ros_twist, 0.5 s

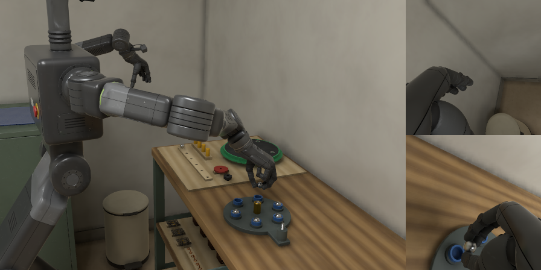R 477 -375 75, 0 0 -100, 84 -55 0, 14, tips 15 33 124, 23 62 125, 6 61 125, -11 42 57, -22 41 52. L 400 428 224, 0 0 -100, -85 -53 0, 96, tips 15 12 123, 21 -106 124, 4 -106 125, -13 -107 122, -28 -104 102. Base. Camera -253 -1316 668, 46 82 -35, 88 -48 3

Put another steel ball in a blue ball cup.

right_twist: {linear: {x: -0.004, y: 0.001, z: -0.052}, angular: {x: 0.01, y: 0.00, z: 0.00}}
right_gripper: {position: 0.000}
right_thumb: {thumb_x: -0.001, thumb_y: -0.005, thumb_z: 0.003}
right_index: {index_x: 0.000, index_y: 0.000, index_z: 0.000}
right_middle: {middle_x: 0.000, middle_y: 0.001, middle_z: 0.002}
right_ring: {ring_x: 0.000, ring_y: 0.000, ring_z: 0.000}
right_little: {little_x: 0.000, little_y: 0.000, little_z: 0.000}
left_twist: {linear: {x: 0.000, y: 0.000, z: 0.000}, angular: {x: 0.00, y: 0.00, z: 0.00}}
left_gripper: {position: 0.096}
left_thumb: {thumb_x: 0.000, thumb_y: 0.000, thumb_z: 0.000}
left_index: {index_x: 0.000, index_y: 0.000, index_z: 0.000}
left_middle: {middle_x: 0.000, middle_y: 0.000, middle_z: 0.000}
left_ring: {ring_x: 0.000, ring_y: 0.000, ring_z: 0.000}
left_little: {little_x: 0.000, little_y: 0.000, little_z: 0.000}
cmd_vel: {linear: {x: 0.000, y: 0.000}, angular: {z: 0.000}}
